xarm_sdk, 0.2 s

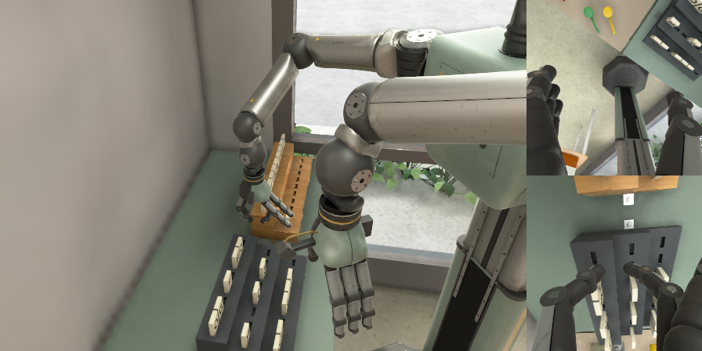R 452 -371 947, -1 0 -100, -88 48 1, 21, tips 0 -20 145, 23 101 131, 0 19 146, -23 101 131. L 479 164 1250, 0 0 -100, 0 -100 0, 126, tips 0 76 145, 23 -74 147, 0 -74 147, -23 -74 147. Base. Camera 712 567 1796, -24 -78 -58, -95 31 -2
right.set_servo_cartesian([452.1, -370.5, 946.7, 179.4, -0.6, -118.9])
right.set_gripper_position(139)
right.move_thumb(0.0, -19.8, 144.6)
right.move_index(23.0, 101.0, 130.7)
right.move_middle(0.0, 18.6, 146.2)
right.move_ring(-23.0, 100.8, 130.8)
left.set_servo_cartesian([478.8, 163.8, 1249.9, -179.9, 0.2, 0.0])
left.set_gripper_position(850)
left.move_thumb(0.0, 75.7, 144.9)
left.move_index(23.0, -74.1, 146.5)
left.move_middle(0.0, -74.1, 146.5)
left.move_ring(-23.0, -74.1, 146.5)
base.move(0.0, 0.0, 0.0)

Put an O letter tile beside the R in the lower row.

right.set_servo_cartesian([495.3, -347.6, 944.6, 179.6, -0.6, -118.9])
right.move_thumb(0.0, -19.4, 144.5)
right.move_index(23.0, 103.2, 128.5)
right.move_middle(0.0, 17.9, 146.1)
right.move_ring(-23.0, 102.7, 129.1)
left.set_servo_cartesian([478.1, 163.9, 1250.1, -180.0, 0.1, 0.0])
base.move(-0.1, -0.1, 0.0)
